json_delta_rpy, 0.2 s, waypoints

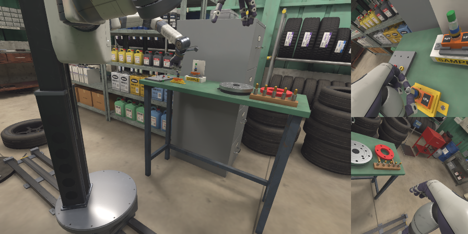R 556 -286 1214, 0 0 -100, 100 0 0, 96, tips 15 -12 123, 21 106 124, 4 106 125, -13 107 122, -28 104 102. L 535 327 944, -1 0 -100, 9 -100 0, 2, tips 18 -34 106, 18 -58 108, 7 -44 67, -10 -41 59, -21 -40 54. Base. Camera 230 -903 1129, 22 90 -38, 97 -22 5

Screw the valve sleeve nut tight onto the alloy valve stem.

{"right": {"position": {"x": 0.2, "y": 0.3, "z": -0.1}}, "left": {"position": {"x": 1.4, "y": 0.6, "z": 0.0}, "rotation": {"roll": 0.0, "pitch": -0.5, "yaw": -30.5}, "grip": 0.00, "thumb": {"thumb_x": 0.0, "thumb_y": -5.7, "thumb_z": -2.8}, "index": {"index_x": 1.1, "index_y": 7.1, "index_z": -3.3}, "middle": {"middle_x": 0.0, "middle_y": 0.0, "middle_z": -2.2}, "ring": {"ring_x": 0.0, "ring_y": -1.0, "ring_z": -2.0}, "little": {"little_x": 0.1, "little_y": -0.8, "little_z": -1.3}}}
